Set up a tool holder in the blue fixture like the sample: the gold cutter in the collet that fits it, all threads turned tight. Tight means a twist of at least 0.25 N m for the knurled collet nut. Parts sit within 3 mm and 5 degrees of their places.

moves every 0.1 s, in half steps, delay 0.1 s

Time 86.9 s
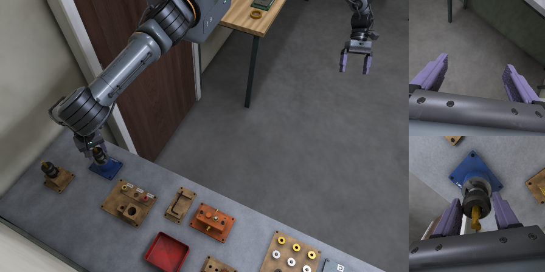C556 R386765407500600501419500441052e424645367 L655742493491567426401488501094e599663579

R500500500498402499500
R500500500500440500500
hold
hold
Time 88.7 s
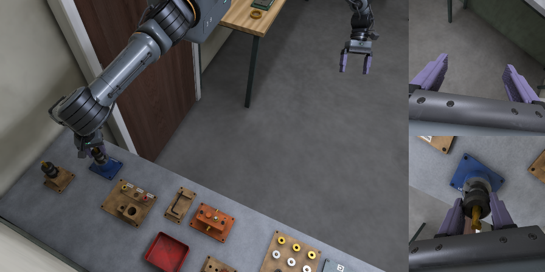C556 R386765408500600500401500484043e424645368 L655742493491567426401488501094e599663579

R500500500500606500500
R500500500500606500500
R500500500500606500500
R500500500500604500500
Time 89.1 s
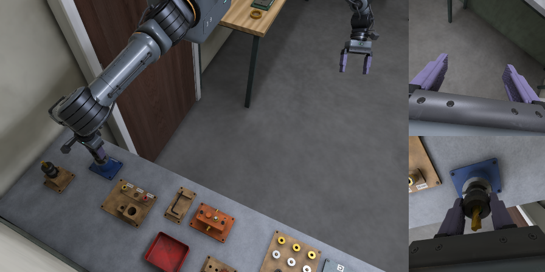C556 R386765408500600500420500560043e424645368 L655742493491567426401488501094e599663579

R500500500500604500500
R500500500500606500500
R500500500500606500500
R500500500500604500500
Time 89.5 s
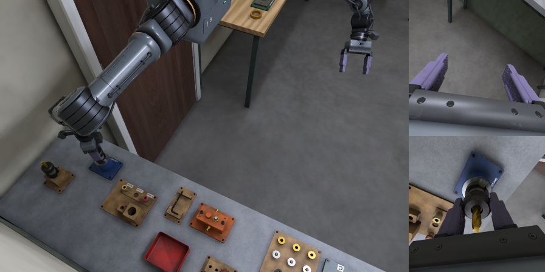C556 R386765408500600500488500599043e424645368 L655742493491567426401488501094e599663579

R500500500500604500500
R500500500500606500500
R500500500500606500500
R500500500500606500500
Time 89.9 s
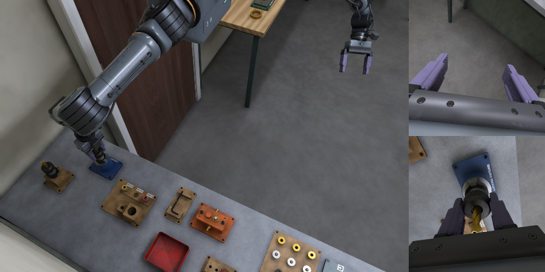C556 R386765408500600500564500577043e424645368 L655742493491567426401488501094e599663579

R500500500500602500500
R500500500500588500500
R500500500500568500500
R500500500500548500500
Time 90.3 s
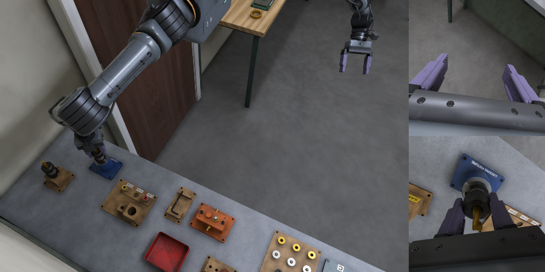C556 R386765408500600500599500517043e424645368 L655742493491567426401488501094e599663579

R500500500500534500500
R500500500500520500500
hold
hold
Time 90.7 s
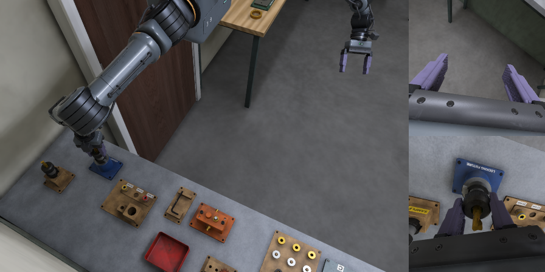C556 R386765408500600500600500498043e424645368 L655742493491567426401488501094e599663579

R500500500500504500517
hold
hold
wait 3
R498496499
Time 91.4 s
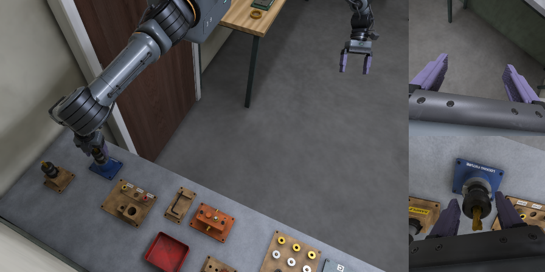C556 R386765408500600500600500497060e424645368 L655742493491567426401488501094e599663579

R498474499
R500450500
R498434499497500508500
R497426498494500515500
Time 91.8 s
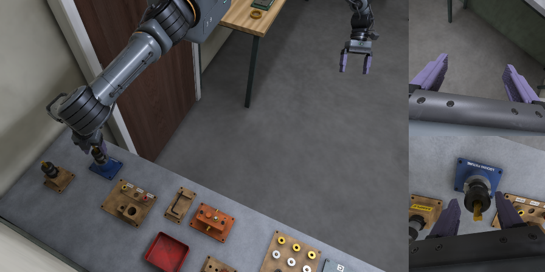C556 R386759407500600500600500496060e426643366 L655742493491567426401488501094e599663579

R495430497491500523500e544472475
R492438497490500529500e545478477
R491442499490500529500e537482482
R494444498489500526500
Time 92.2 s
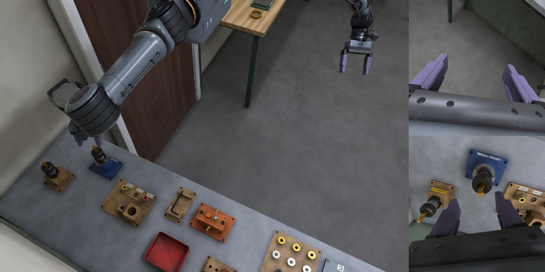C556 R385744407483598494598517495060e435636361 L655742493491567426401488501094e599663579

R495456497490500522500
R495468497493500517500
R497484501
hold
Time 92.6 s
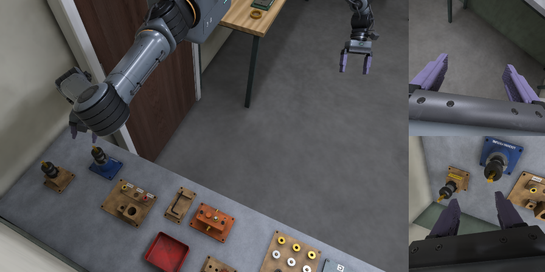C556 R384734406466593487594533493060e441633359 L655742493491567426401488501094e599663579

hold
R500500500
hold
hold
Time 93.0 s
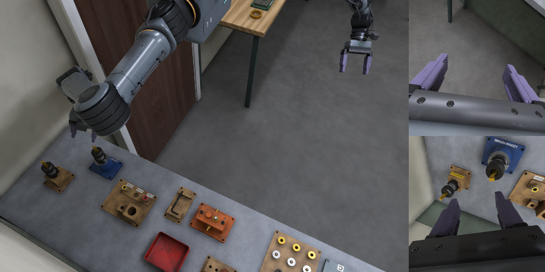C556 R383733406465593487594534493060e441633359 L655742493491567426401488501094e599663579

hold
hold
hold
hold
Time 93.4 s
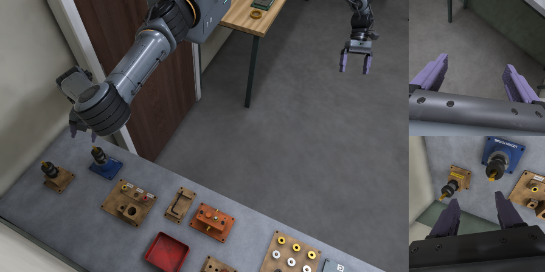C556 R383733406465593487594534493060e441633359 L655742493491567426401488501094e599663579

hold
hold
hold
hold
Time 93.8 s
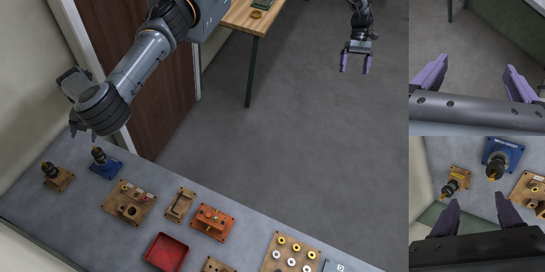C556 R383733406465593487594534493060e441633359 L655742493491567426401488501094e599663579

done
